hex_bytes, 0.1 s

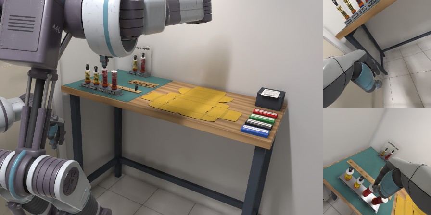R -270 327 1422, -2 100 0, 29 1 96, 0, tips 22 46 152, 25 69 154, 9 55 79. L -442 644 1131, 0 100 0, -19 0 -98, 20, tips 22 -38 153, 30 -78 154, 6 -78 154. Base. Camera 1333, 2 36 93, 100 -6 0

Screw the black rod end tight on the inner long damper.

7FE7FB8017F9806855FFF8007D880E80083480D800800800800800800800800800D49800800800800800800800800800800800800
